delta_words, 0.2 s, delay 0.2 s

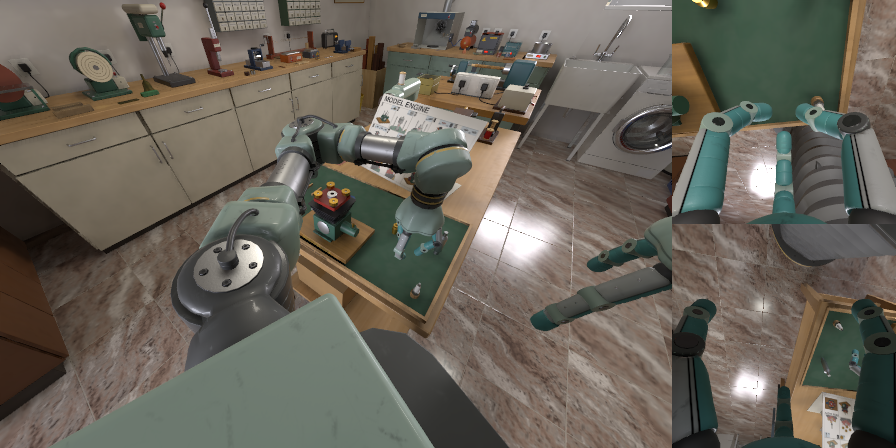R 308 245 101, 0 100 0, -52 0 85, 142, tips 0 -82 147, 71 41 147, -71 41 147. L 171 420 339, 0 100 1, 97 0 -25, 30, tips 0 23 147, 20 -11 146, -20 -12 146. Base. Head 59 45. Camera 538, 0 70 71, 100 0 0

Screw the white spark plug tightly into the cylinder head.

R right 0 L right 27 down 23 near 60 ccw 27 close 1t500499500i500500500m500500500 B500500500
